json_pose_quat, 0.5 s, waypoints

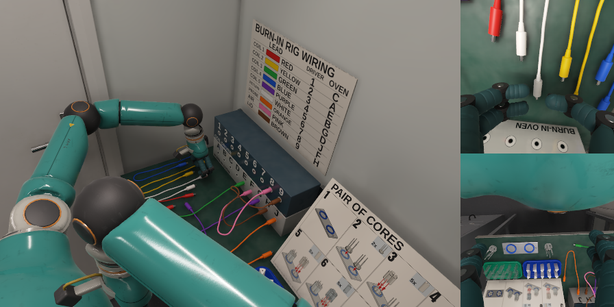R 197 -63 326, 1 0 -100, 0 100 0, 126, tips 0 -75 146, 12 74 147, -12 74 147. L 568 439 41, 14 -2 -99, -5 100 -3, 18, tips 0 18 130, 12 -17 130, -12 -17 131. Base. Camera 169 -317 840, 43 63 -64, 85 -52 6
{"right": {"position": [0.197, -0.063, 0.326], "rotation": [0.003, 0.000, 1.000, 0.000], "gripper": 0.126, "thumb": [0.000, -0.075, 0.146], "index": [0.012, 0.074, 0.147], "middle": [-0.012, 0.074, 0.147]}, "left": {"position": [0.568, 0.439, 0.041], "rotation": [0.068, -0.025, 0.997, -0.014], "gripper": 0.018, "thumb": [0.000, 0.018, 0.130], "index": [0.012, -0.017, 0.130], "middle": [-0.012, -0.017, 0.131]}, "base": [0.000, 0.000, 0.000]}

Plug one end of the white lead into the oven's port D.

{"left": {"position": [0.572, 0.439, -0.001], "rotation": [0.067, 0.043, 0.997, 0.008], "thumb": [0.000, 0.017, 0.130], "index": [0.012, -0.017, 0.131]}}
